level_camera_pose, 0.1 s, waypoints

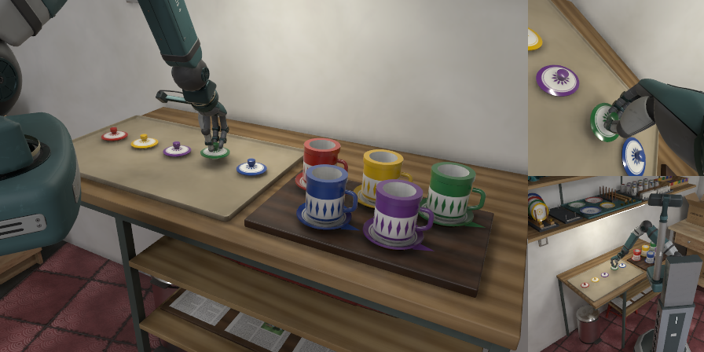R -129 427 1062, 0 100 0, 38 0 93, 12, tips 16 33 124, 21 60 125, 4 59 125. Base. Camera 484, 0 44 90, 100 0 0
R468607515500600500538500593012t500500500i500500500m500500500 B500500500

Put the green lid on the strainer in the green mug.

R485592505500600500550500587000t501512496i500493498m500496498 B501500500
